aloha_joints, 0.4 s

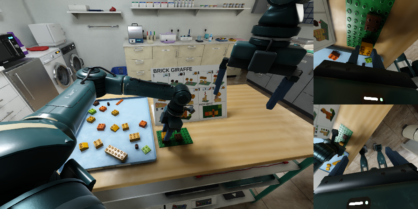R joints 121 10 -95 77 120 -97 68, 444 6 316, 0 0 -100, 0 -100 0, 110. L joints 88 41 -99 101 90 -94 11, 428 209 52, -16 17 -97, -75 -67 1, 35. Torso joints 380. Base. Camera 103 47 483, 68 43 -59, 54 -84 0
[1.537, 0.719, -1.720, 1.755, 1.567, -1.640, 0.199, 0.32, 2.120, 0.167, -1.662, 1.336, 2.098, -1.699, 1.178, 1.00, 0.380, 0.000, 0.000, 0.000]

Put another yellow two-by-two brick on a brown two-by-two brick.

[1.547, 0.743, -1.714, 1.774, 1.573, -1.647, 0.192, 0.40, 2.120, 0.167, -1.662, 1.337, 2.098, -1.699, 1.179, 1.00, 0.380, 0.000, 0.000, 0.000]
